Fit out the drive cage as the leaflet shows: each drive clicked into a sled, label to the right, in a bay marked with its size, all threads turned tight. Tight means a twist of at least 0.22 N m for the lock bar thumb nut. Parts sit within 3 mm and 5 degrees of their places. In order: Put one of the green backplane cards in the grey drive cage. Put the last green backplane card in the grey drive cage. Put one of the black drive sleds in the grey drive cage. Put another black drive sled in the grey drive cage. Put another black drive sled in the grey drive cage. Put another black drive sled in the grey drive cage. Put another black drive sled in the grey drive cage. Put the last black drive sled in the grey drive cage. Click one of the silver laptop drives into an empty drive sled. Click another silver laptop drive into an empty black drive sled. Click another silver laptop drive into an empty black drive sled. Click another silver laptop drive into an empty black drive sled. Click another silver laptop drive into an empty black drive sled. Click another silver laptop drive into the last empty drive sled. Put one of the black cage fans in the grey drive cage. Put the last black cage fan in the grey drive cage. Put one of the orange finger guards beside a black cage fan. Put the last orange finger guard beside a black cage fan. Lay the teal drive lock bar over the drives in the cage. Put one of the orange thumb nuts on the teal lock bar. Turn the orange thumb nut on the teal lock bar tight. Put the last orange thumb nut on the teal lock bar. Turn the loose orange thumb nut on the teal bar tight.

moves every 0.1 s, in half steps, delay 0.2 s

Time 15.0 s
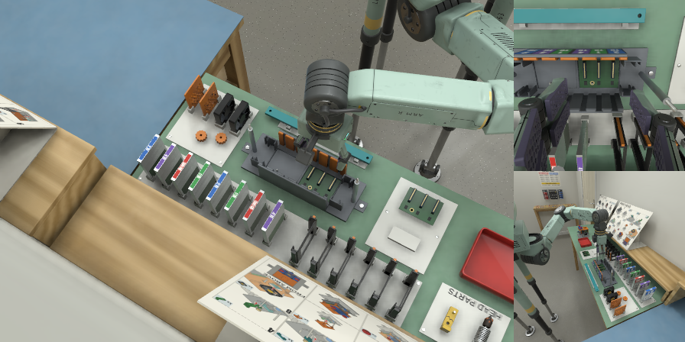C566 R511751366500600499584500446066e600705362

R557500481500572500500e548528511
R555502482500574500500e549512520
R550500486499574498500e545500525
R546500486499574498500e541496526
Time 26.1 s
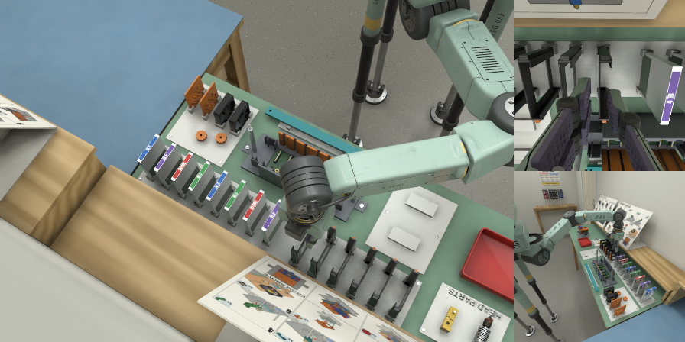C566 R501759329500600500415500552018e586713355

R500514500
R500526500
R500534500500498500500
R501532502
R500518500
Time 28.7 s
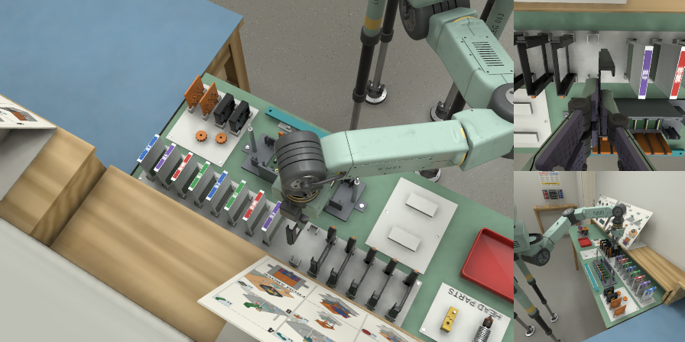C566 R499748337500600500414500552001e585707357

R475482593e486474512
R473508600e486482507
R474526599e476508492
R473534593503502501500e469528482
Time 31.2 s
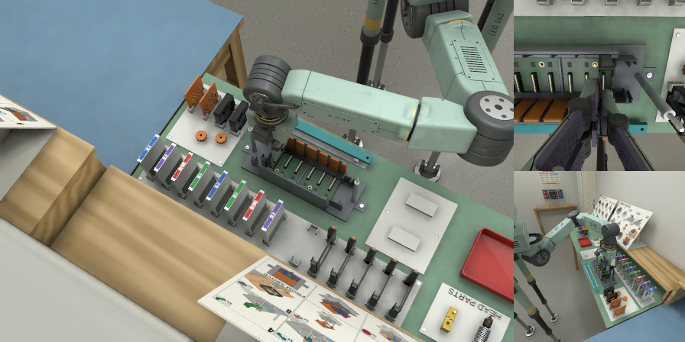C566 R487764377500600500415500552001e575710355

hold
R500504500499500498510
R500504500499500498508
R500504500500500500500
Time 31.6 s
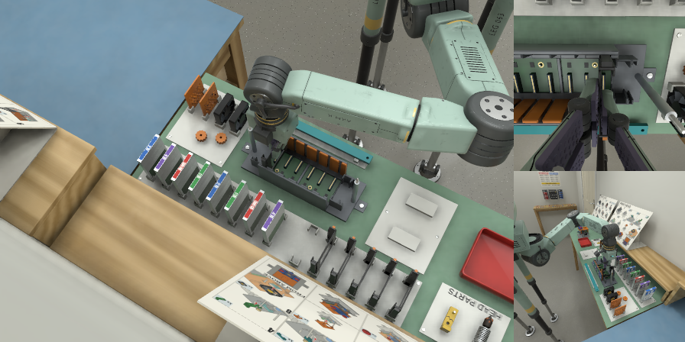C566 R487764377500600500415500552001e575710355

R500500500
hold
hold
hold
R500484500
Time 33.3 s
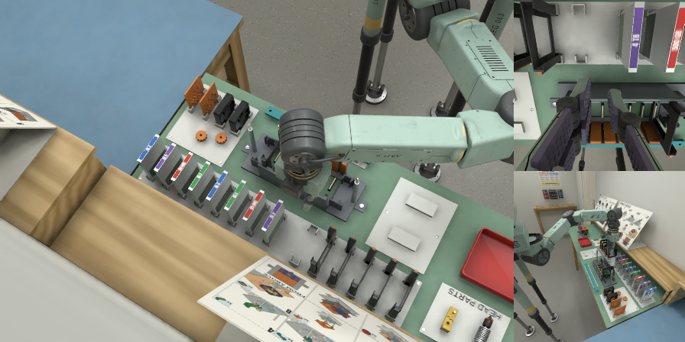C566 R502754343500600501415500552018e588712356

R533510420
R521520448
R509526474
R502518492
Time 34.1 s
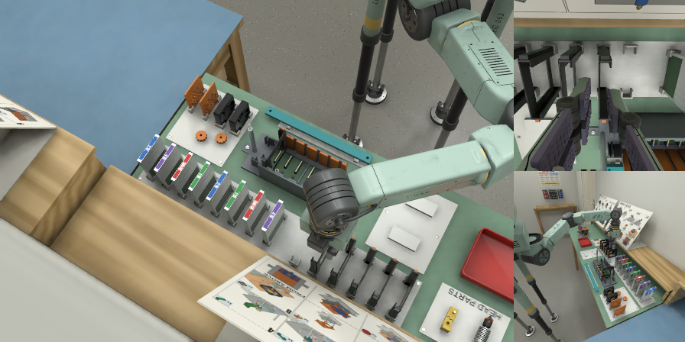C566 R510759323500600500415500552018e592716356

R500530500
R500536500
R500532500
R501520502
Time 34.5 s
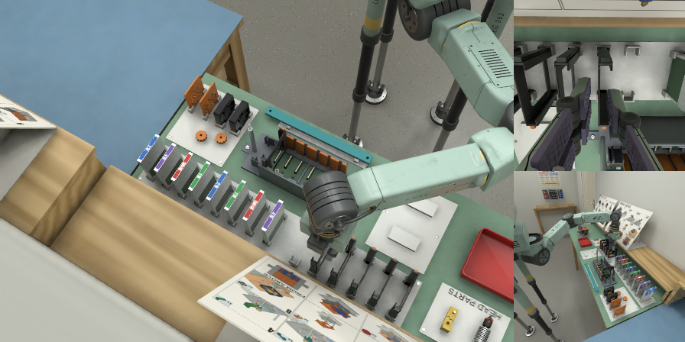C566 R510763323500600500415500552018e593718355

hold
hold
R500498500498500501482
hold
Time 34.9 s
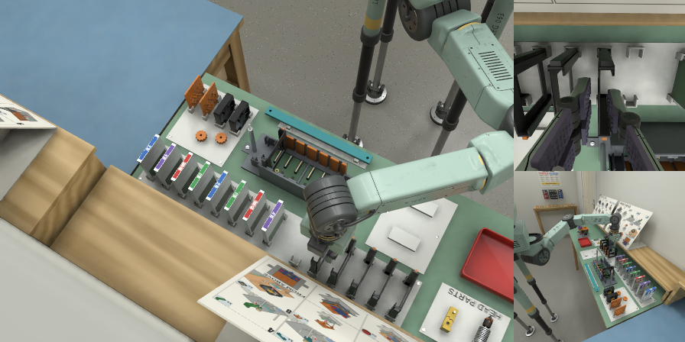C566 R510766324500600500415500552018e593720355

hold
hold
hold
hold
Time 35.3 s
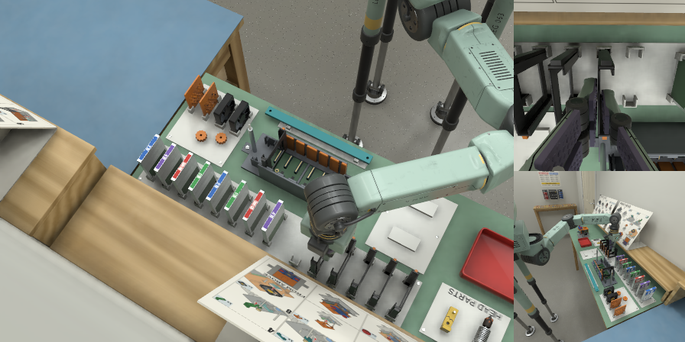C566 R510766324500600499415500552002e594720355

hold
hold
hold
hold
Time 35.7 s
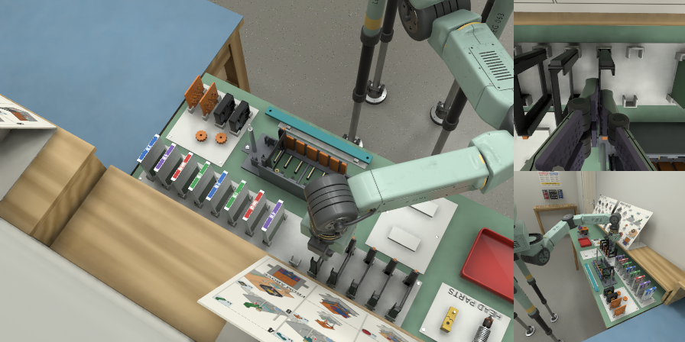C566 R510766324500600499415500552001e594720355

R500486500
R498472501
R497456507
R493446519
R484436542
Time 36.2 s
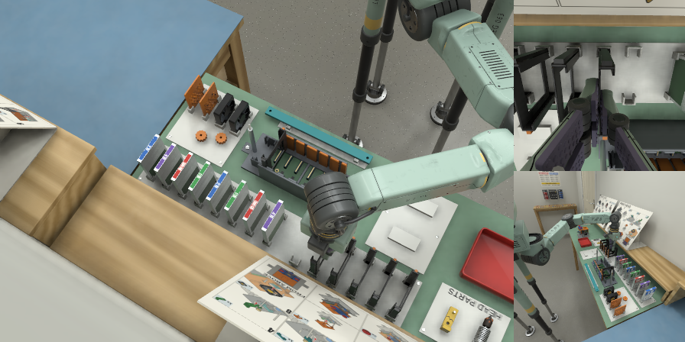C566 R510763324500600499415500552001e593718355

R478434565502500499500
R474438577
R473442585
R470452589
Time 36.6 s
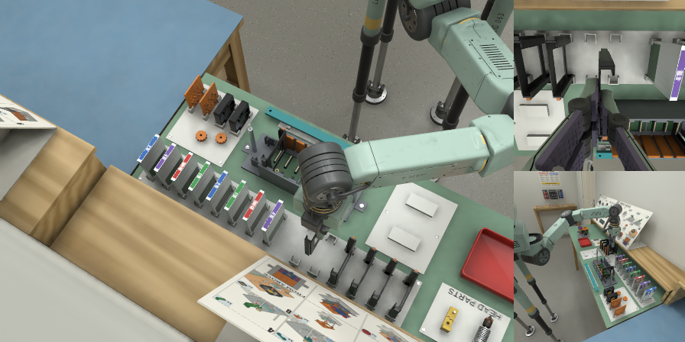C566 R507750332500600499415500552001e591711357

R470466592
R469488595
R468510596
R469524588
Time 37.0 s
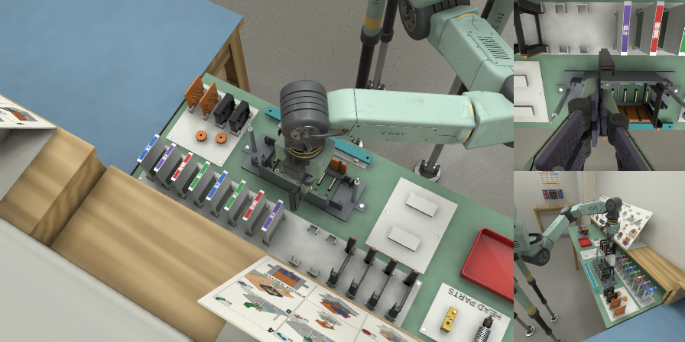C566 R501739352500600499415501552001e587704359

R474532577
R483534550
R491532523e496504498
R497520507
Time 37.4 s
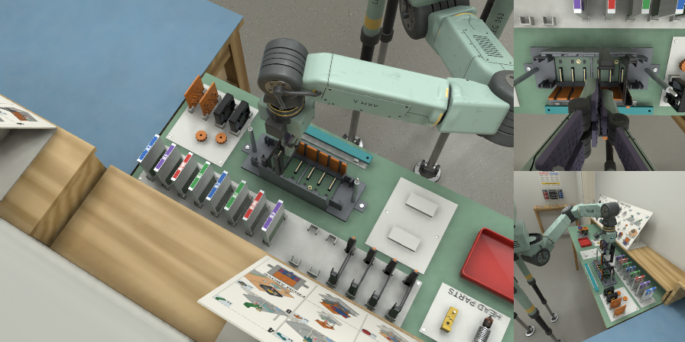C566 R494743371501600499415501552001e581702359

hold
R500500500
hold
hold
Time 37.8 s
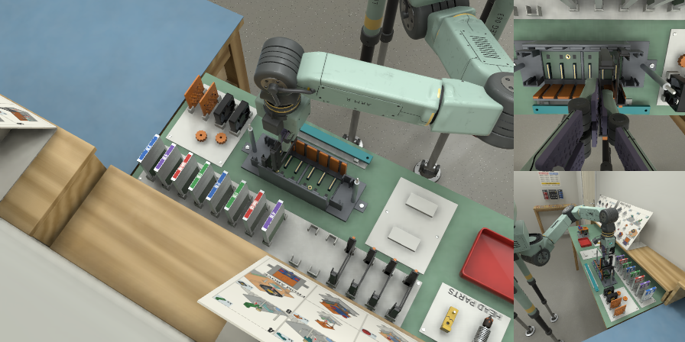C566 R493748374500600500415500552001e581702359

R500506500
R500514500
R500522500
R500526500
R500536500
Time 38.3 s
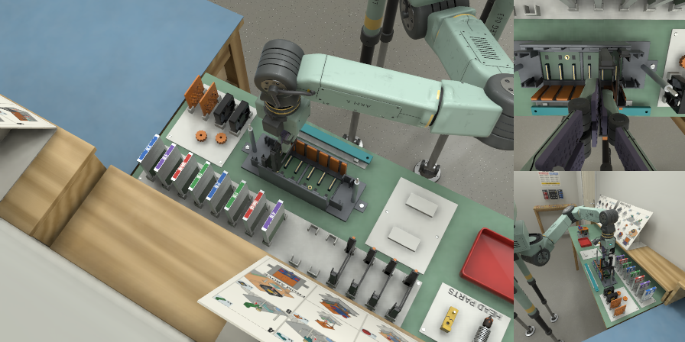C566 R493750374500600500415500552001e581703358

R500546500
R500546500
R500540500
R500530500
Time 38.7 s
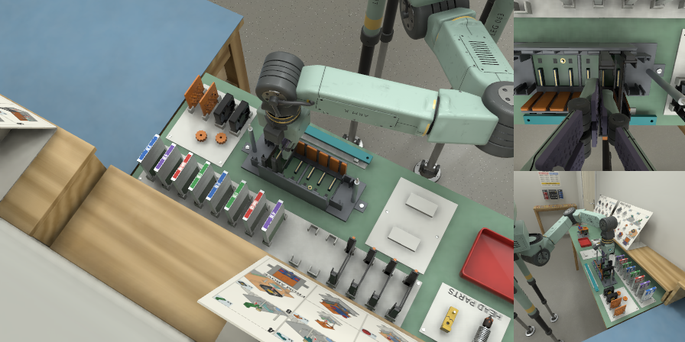C566 R493759374500600500415500552001e581706357

R500520500
R500510500
hold
hold
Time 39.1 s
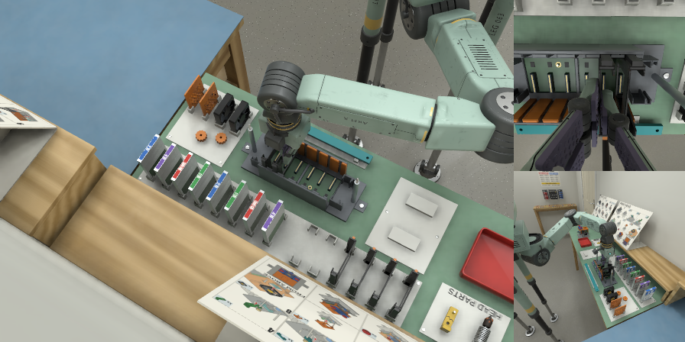C566 R493764374500600499415500552001e581709356

R500504500500500500510
R500504500500500500508
hold
hold
hold
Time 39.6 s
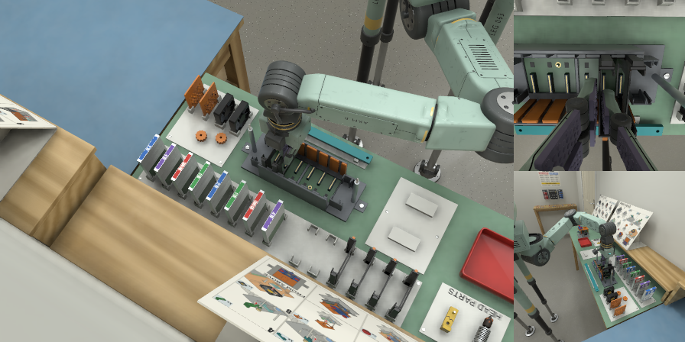C566 R493765374500600499415500552008e581710356

hold
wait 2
R500484500
R500466500
R503454493
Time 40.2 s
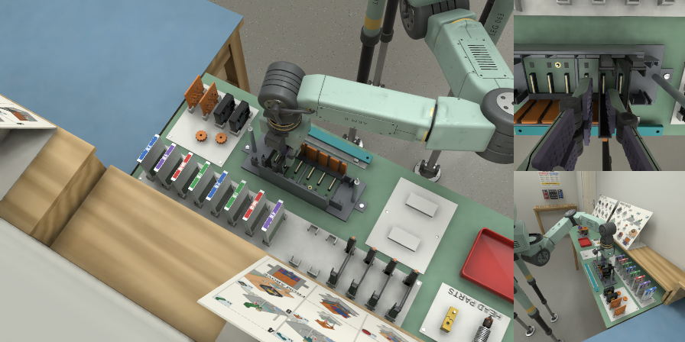C566 R493765374500600499415500552014e581710356

R509456482500500500504
R521472452
R534490422
R542498405
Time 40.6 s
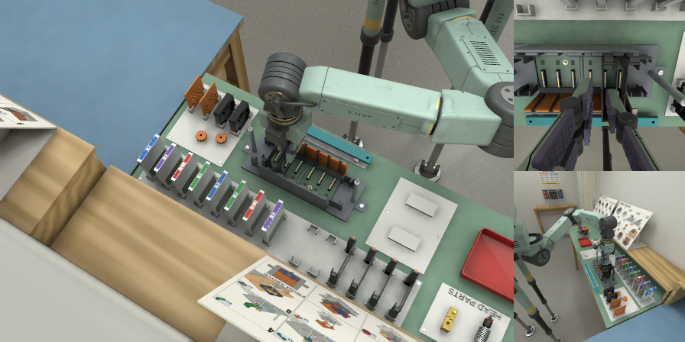C566 R494756372500600499415500552015e582707357

R546500402
R548502399
R546502400e529510504
R545502398
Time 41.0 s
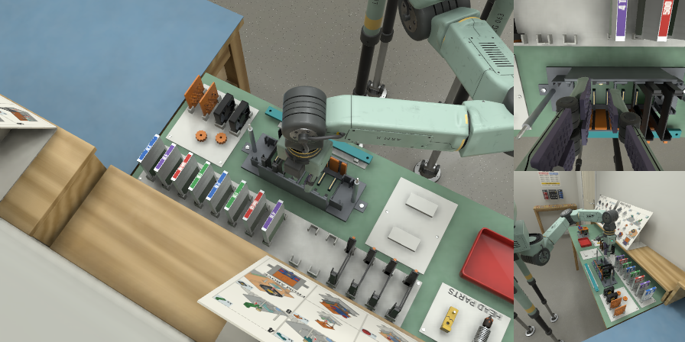C566 R503754353499600500415500552018e592711357

R546500400
R544502404
R538506417
R526518442499500498500
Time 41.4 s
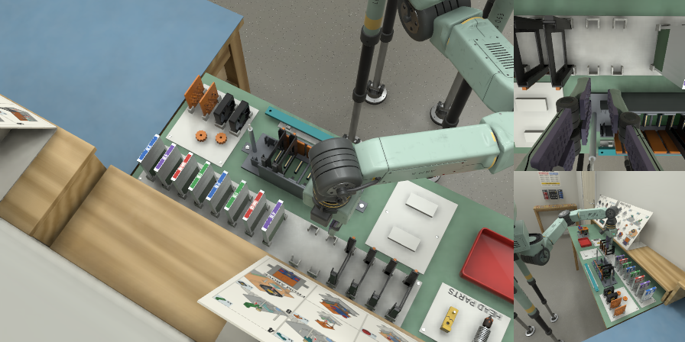C566 R513754331500600500415500552018e597713358

R511526473
R502518492
R499506498
hold
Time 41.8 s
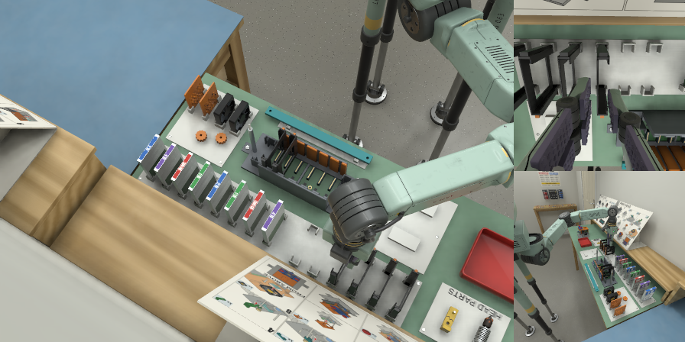C566 R519758318500600500415500552018e598716357

R500500500
hold
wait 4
R500514500
R500530500
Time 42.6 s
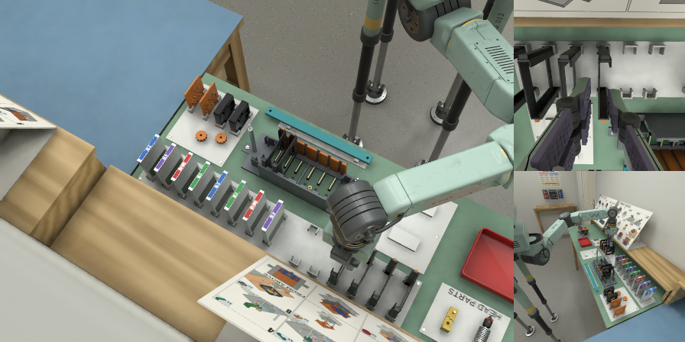C566 R519759318500600500415500552018e598717357

R503538501
R503532501
R500520500501500502500
hold
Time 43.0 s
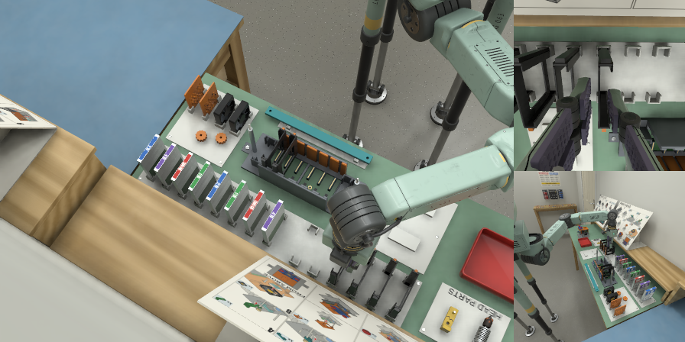C566 R519764318500600500415500552018e599719357

hold
R500498500500500500482
hold
hold
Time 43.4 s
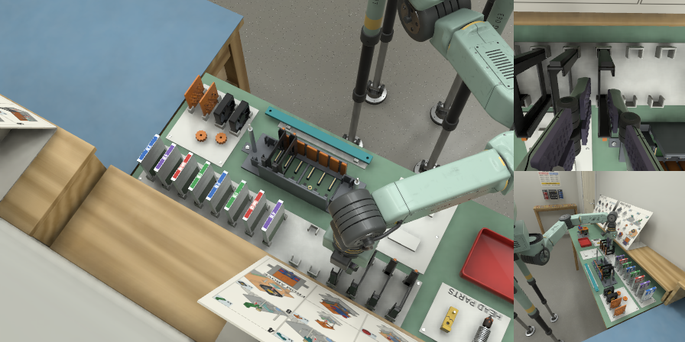C566 R519766318500600500415499552018e600721357

hold
hold
hold
hold
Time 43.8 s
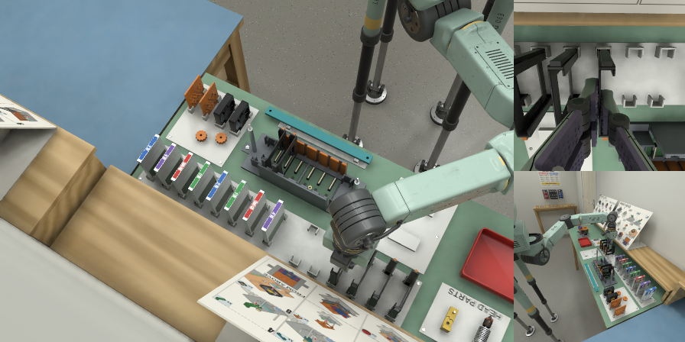C566 R519766318500600500415499552002e600721357

hold
hold
hold
R500486500
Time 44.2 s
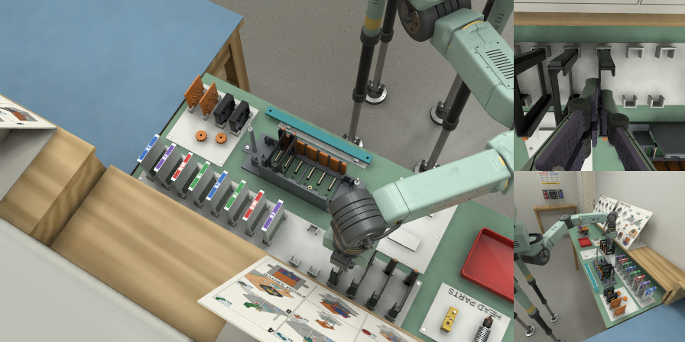C566 R519766318500600500415500552001e600721357

R501472502
R498458508
R493450519
R482446545
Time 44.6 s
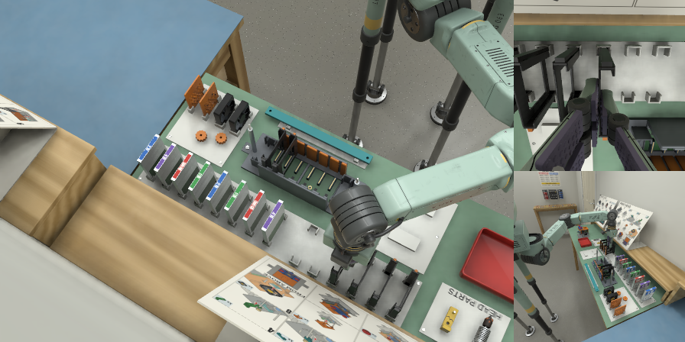C566 R520762318500600500415500552001e599719357

R473450571
R466454583
R465458588
R464470594
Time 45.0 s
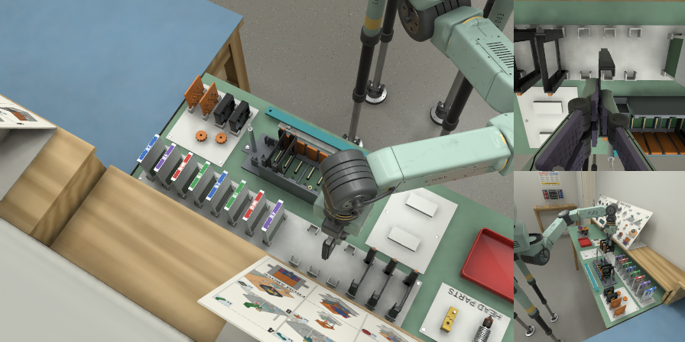C566 R515751330500600500415500552001e598713358

R462482598
R462490598
R463494596e473474503
R464498594
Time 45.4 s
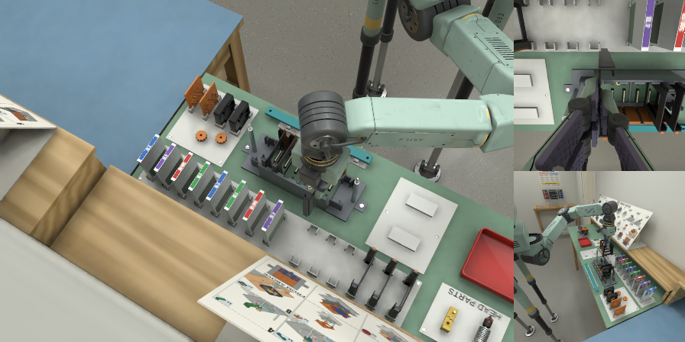C566 R507745350500600499415500552001e595707360

R468502579
R478514553
R491522526
R498518508
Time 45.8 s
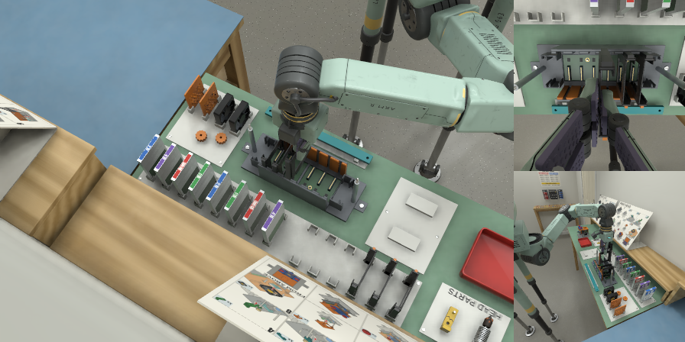C566 R499745369500600500415500552001e588702360

R498506501500500500500
hold
R500500500
hold
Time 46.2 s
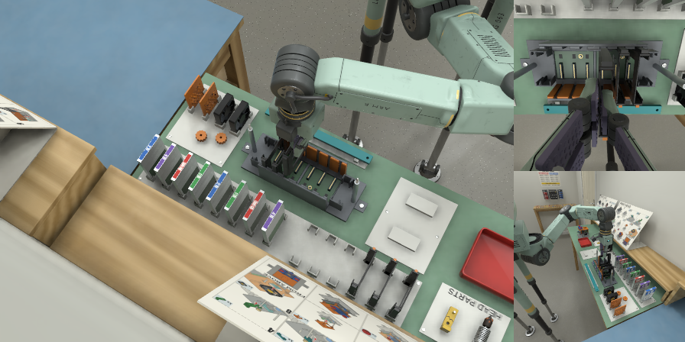C566 R499748371500600500415500552001e587703359

R499506498
R499514498498500501500
R500522500
R500526500
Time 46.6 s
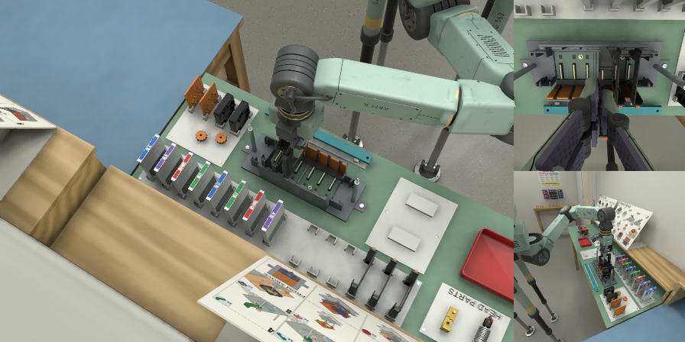C566 R498749370500600500415500552001e587703359

R499538498
R499548498
R499546498
R500540500
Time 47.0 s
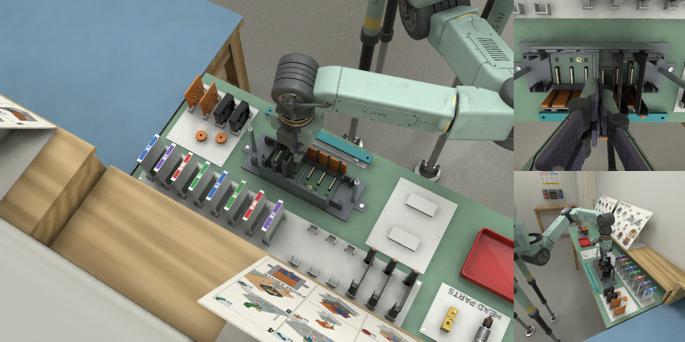C566 R499756371500600499415500552001e587706358

R500530500
R499520498
R499510498
hold
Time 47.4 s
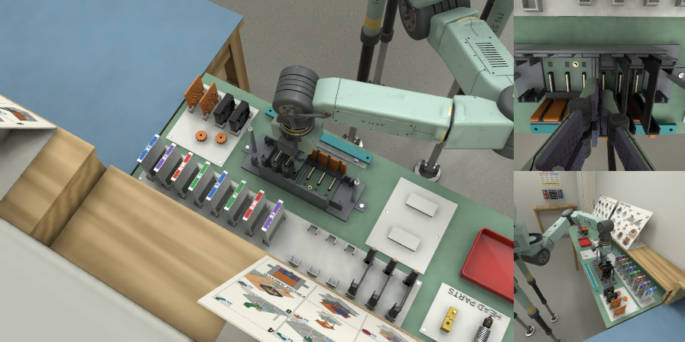C566 R499764371500600499415500552001e588709357

hold
R500502500498500501510
R500502500498500501508
R500502500
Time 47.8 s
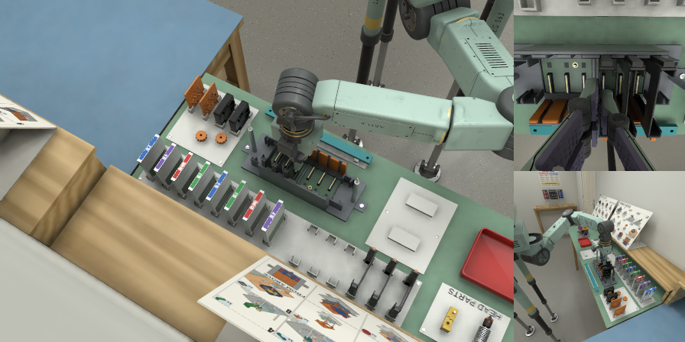C566 R499764370500600500415500552001e588710356

hold
hold
hold
R500486500
R500470500
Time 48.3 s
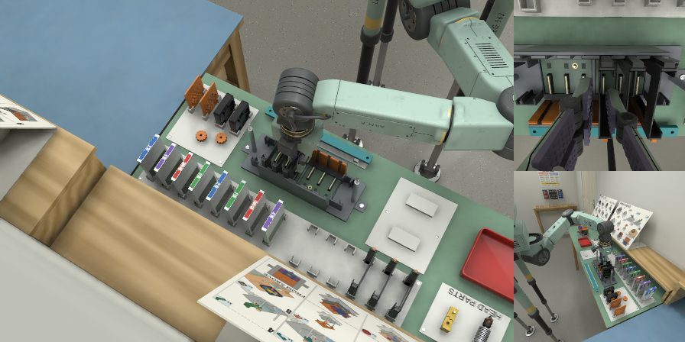C566 R498765370499600499415500552014e588710357

R501456497
R505452489500500500504
R518468466e518488509
R531486441
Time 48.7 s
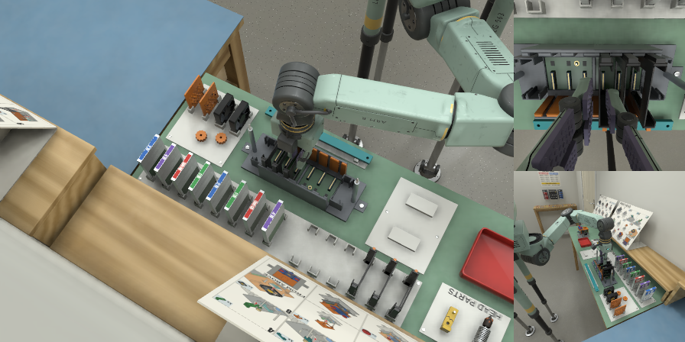C566 R499759370499600499415500552014e588708357

R541496420
R545500412
R546502410
R544502408
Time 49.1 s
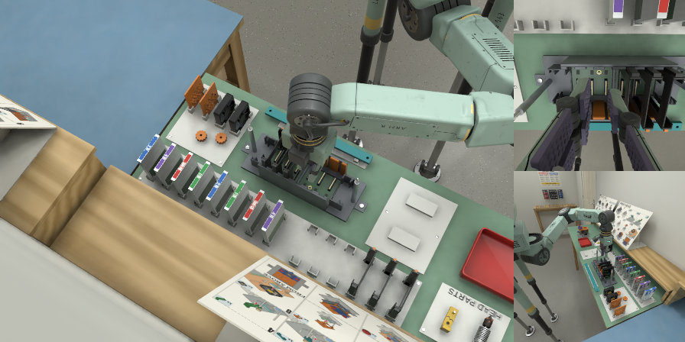C566 R505754358499600499415500552018e594708359

R546502410
R546500410499500498500
R546500410
R545502412
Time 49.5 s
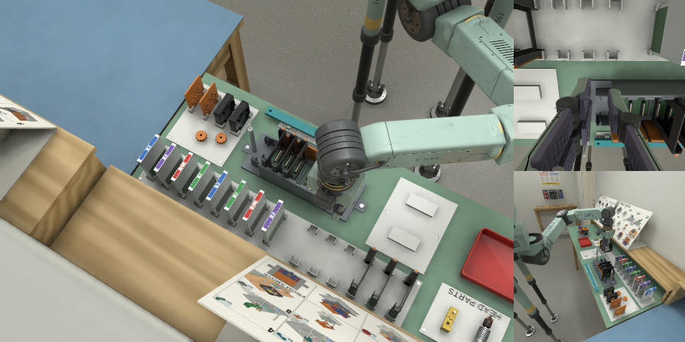C566 R515755338499600500415499552018e601713360

R541504417
R537506425500500500500
R523516451
R509524477
